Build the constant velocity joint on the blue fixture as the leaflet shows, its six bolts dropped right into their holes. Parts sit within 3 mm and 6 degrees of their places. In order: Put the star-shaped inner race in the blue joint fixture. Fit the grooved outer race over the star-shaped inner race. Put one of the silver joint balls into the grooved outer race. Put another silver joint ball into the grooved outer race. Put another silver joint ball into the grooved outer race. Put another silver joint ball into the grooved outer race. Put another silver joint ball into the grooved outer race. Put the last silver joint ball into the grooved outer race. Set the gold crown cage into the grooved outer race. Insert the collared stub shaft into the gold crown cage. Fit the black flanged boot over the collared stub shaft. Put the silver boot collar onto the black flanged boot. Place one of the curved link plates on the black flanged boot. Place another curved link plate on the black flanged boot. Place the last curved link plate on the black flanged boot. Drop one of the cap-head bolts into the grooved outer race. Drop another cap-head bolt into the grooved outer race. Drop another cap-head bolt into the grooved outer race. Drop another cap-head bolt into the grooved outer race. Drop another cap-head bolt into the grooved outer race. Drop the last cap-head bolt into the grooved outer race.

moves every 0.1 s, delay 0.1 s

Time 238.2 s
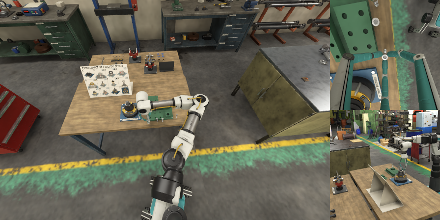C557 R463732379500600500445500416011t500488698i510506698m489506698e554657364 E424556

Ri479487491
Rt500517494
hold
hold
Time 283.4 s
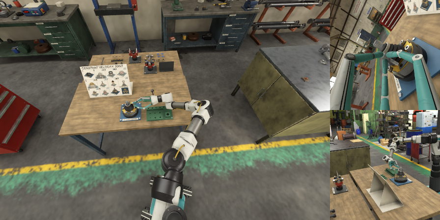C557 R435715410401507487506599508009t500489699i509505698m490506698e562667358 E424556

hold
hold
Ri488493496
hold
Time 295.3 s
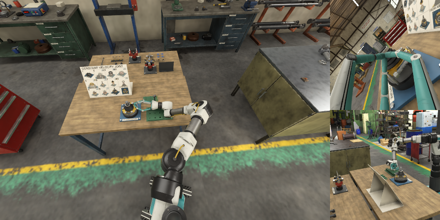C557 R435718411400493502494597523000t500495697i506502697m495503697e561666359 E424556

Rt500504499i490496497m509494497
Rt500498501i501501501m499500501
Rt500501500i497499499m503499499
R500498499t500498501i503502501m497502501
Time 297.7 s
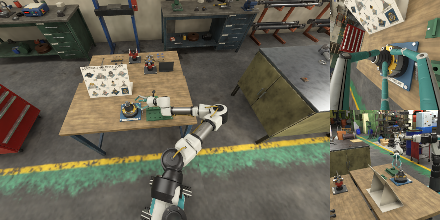C556 R442713414426552543543585471032t500478700i520511699m481511699e577658346 E424556

R498507503481529488500e467495530
R497508503479526489500e463494531
R496508503477523490500
R496508502476521492500
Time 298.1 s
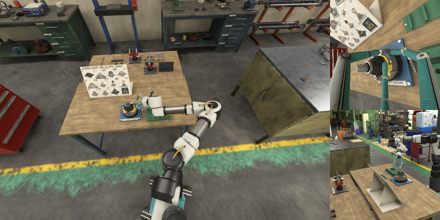C557 R444717416448570549539571441032t500478700i520511699m481511699e567657355 E424556

R495507502475518494500
R495507501475516495500
R495506501475514497500
R495506501475512498500
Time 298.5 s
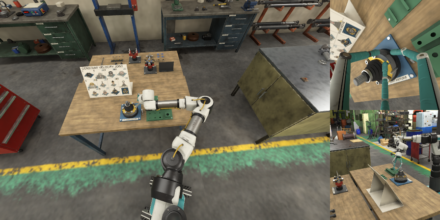C557 R443721416462585537528548417032t500478700i520511699m481511699e557656362 E424556

R496505502475510500500
R496505502476509501500
R497505502477508502500
R496504501479507502500
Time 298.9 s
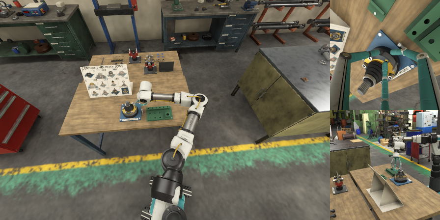C557 R442724415465592516518523404032t500478700i520511699m481511699e551656365 E424556

R497504501481506502500
R497504500485505502500
R498503500489504502500
R499502499
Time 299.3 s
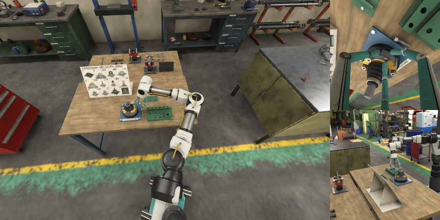C557 R441726415464593499511504401032t500478700i520511699m481511699e546656367 E424556

hold
hold
hold
hold
hold
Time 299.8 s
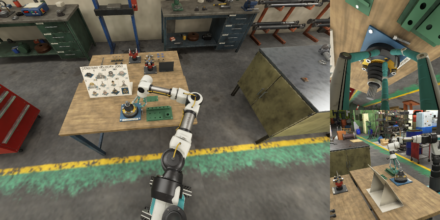C557 R440726415463593496509500400032t500478700i520511699m481511699e546656368 E424556

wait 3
R501501499
R500503499
R500506499
R500508498e497505502
R501507498e499504500
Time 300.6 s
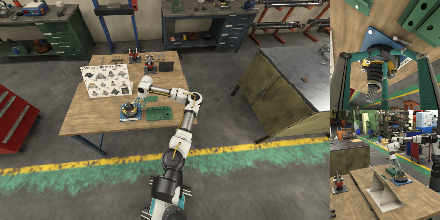C557 R440728415463593496509500400032t500478700i520511699m481511699e546656368 E424556

R500505498
hold
hold
R500499498
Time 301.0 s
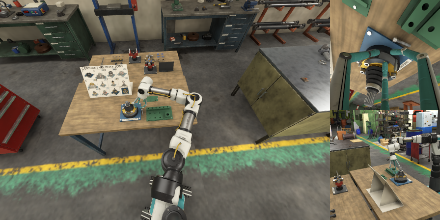C557 R440730415463593497509500400032t500478700i520511699m481511699e546657368 E424556

R498499497
R497499496
R496499495
R497499495
R498498495
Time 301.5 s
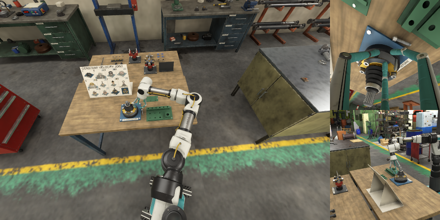C557 R439730414463593496509500400032t500478700i520511699m481511699e545657368 E424556

hold
hold
R500496499
R501494499
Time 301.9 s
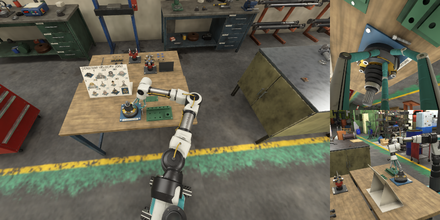C557 R439730413463593497509500400032t500478700i520511699m481511699e545657368 E424556

R502490500
R503488500
R503489500
hold
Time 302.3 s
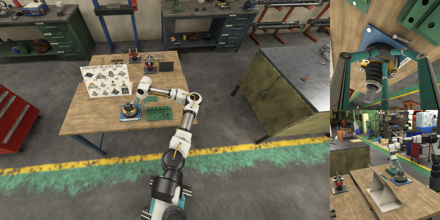C557 R439728414463593497509500400032t500478700i520511699m481511699e545657368 E424556

hold
hold
hold
R502490497499500500500
R503483492497500499500t500497500i502501500m498501500
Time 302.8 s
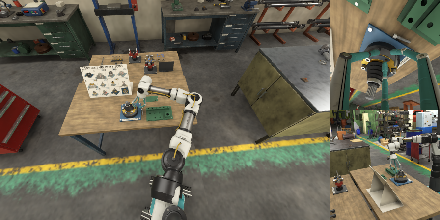C557 R439727414463593496509500400032t500478700i520511699m481511699e546657368 E424556

R508482482492501498500t500493500i505504500m494503500
R513488470488502496500i505503500
R518501460484503494500
R520513455482503493500
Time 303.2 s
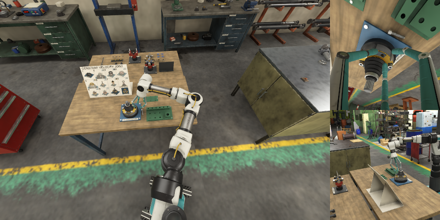C557 R442722408465593489508491401044t500471700i524514700m475514699e547657367 E424556

R517528461482503493500
R513537470483503494500
R508538482488502496500e492505504
R504532490e491504504
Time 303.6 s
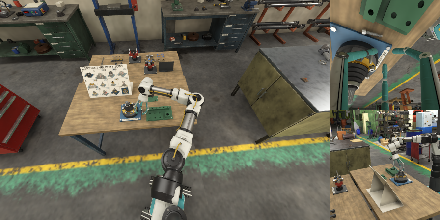C557 R447731395471592472503472404045t500471700i525514700m475514699e547657367 E424556

R502519495497500499500
hold
hold
R501500499
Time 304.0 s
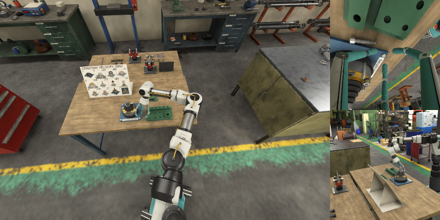C557 R448738393472591468502467405045t500471700i525514700m475514699e546657367 E424556

hold
hold
R501489506498498500500
R501480514495495500500t500498500i502501500m498502500
R500471529491491501500t500492500i507504500m493504500
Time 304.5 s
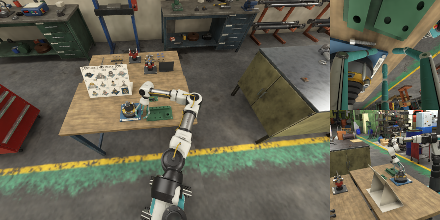C557 R448737394472590467503466406045t500471700i525514700m475514699e544657368 E424556

R500470539487488501500t500488500i511506500m490506500
R500482541486487502500
R500499535487488502500
R501515523491492502500i501501500
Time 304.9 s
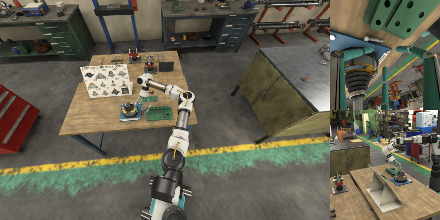C557 R448729405476584452515454412069t500459700i535520700m465520699e527657373 E424556

R501522512495495501500
R502518504
hold
hold
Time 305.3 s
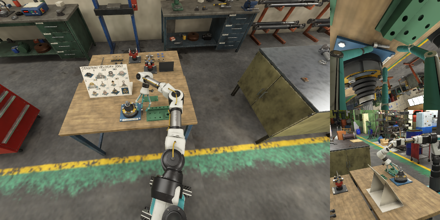C557 R449735409478580445521449417069t500459700i536521699m465520699e518658374 E424556

hold
hold
R501502498
R501506498
R501507497
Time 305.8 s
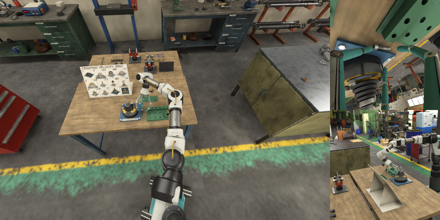C557 R449736409478581445521449417069t500459700i536521699m465520699e517658374 E424556

R501506496
R502503493
R503501492
R503499491
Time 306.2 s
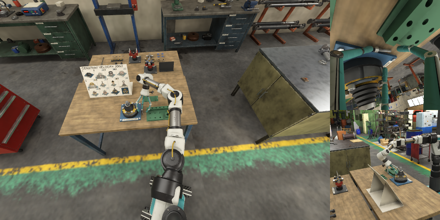C557 R449739409479581445521449417069t500459700i536521699m465520699e519658374 E424556

R504498490
R504498490
R505498490
R506498490
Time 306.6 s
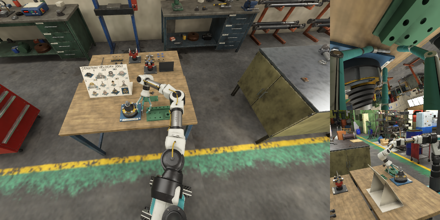C557 R450739406478581445521449417070t500458700i536521699m465520699e522658374 E424556

R505499490
R505499490
R505498490
R505498490
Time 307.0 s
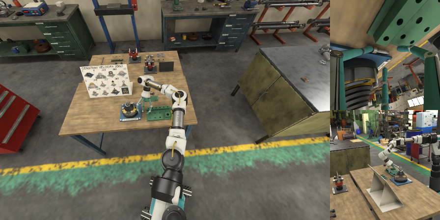C557 R451739404478581445521449416070t500458700i536521699m465520699e526658373 E424556

R505498490
R506498490
R506498490
R505498490
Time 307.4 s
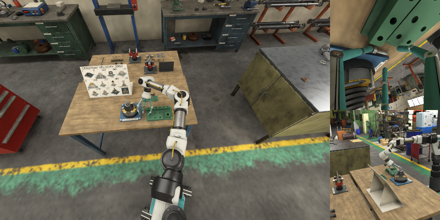C557 R453739401479581445521449417070t500458700i536521699m465520699e529657373 E424556

R505499491
R504499493
hold
R501497498
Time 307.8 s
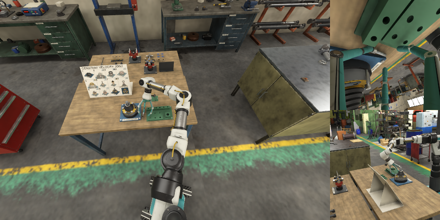C557 R454739399478581445521449416070t500458700i536521699m465520699e532657372 E424556

R500495501
R500491502
R500487502t500503500i498499500m502499500
R500483502501500500500t500509500i493496500m507496500
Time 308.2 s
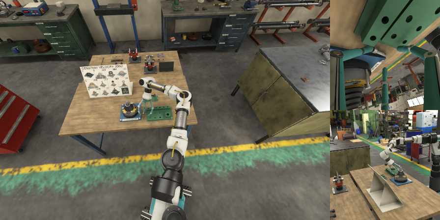C557 R454738399478581445521449417069t500459700i536521699m465520699e531657372 E424556

R499481502502500499500t500512500i490494500m510494500
R499485502506501496500t500513500i490494500m510494500
R497490501512503493500t500513500i489494500m510494500
R497496500518504490500t500505499i495497499m505497499
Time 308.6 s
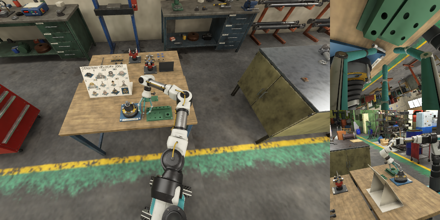C557 R453733401480583448519452415042t500474700i524514700m476514699e533657372 E424556

R497498499523506488500t500517495i479488493m521488493
R497499498525506488500t500502500i497498500m503498500
R496501498525506488500t500508498i491495498m508495498
R496506499520505492500t500493502i507504503m492504503
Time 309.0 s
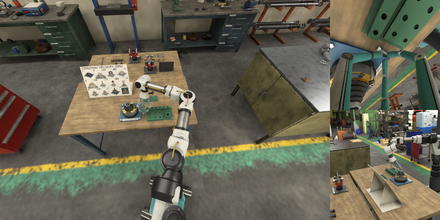C557 R453734403490595471509472404016t500485698i512507697m488507697e537656371 E424556

R497511500513503495500i505503502m495503502
R499510500
Rt500499501
R500501499
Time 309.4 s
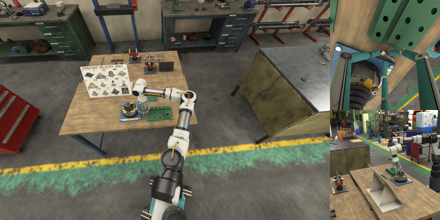C557 R452737404495599485504485401026t500480699i517510699m483509699e538656371 E424556

R500499498501500500500
hold
hold
hold
